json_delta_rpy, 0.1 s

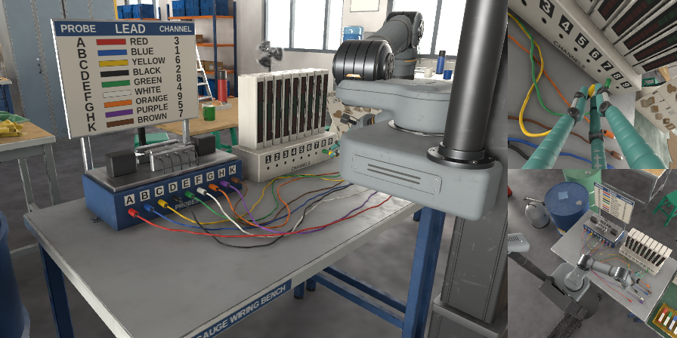R 523 -366 75, 79 -13 -60, 59 -9 80, 18. Base. Camera -257 768 480, 69 -65 -33, -69 -73 0

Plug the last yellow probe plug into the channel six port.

{"arm": {"position": {"x": 4.7, "y": 9.2, "z": -3.9}, "rotation": {"roll": 0.2, "pitch": 0.2, "yaw": 3.7}, "grip": 0.00}}
